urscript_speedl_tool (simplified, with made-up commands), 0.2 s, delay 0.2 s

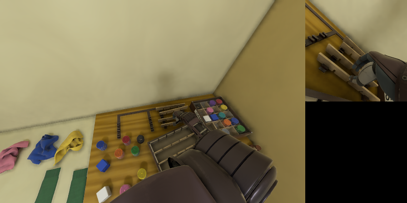R 170 682 372, 0 100 -1, -21 0 98, 19, tips 12 23 104, 20 55 105, 5 55 105, -8 34 55, -18 33 50. Base. Camera 1587, 0 78 63, 100 0 0

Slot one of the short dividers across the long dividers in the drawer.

speedl(in_tool([0.001, -0.004, 0.031, 0.00, 0.00, 0.00]), a=5)
rq_move(194)
set_thumb([0.000, 0.000, 0.000])
set_index([0.000, 0.000, 0.000])
set_middle([0.000, 0.000, 0.000])
set_ring([0.000, 0.000, 0.000])
set_little([0.000, 0.000, 0.000])
set_base([0.000, 0.000, 0.00])
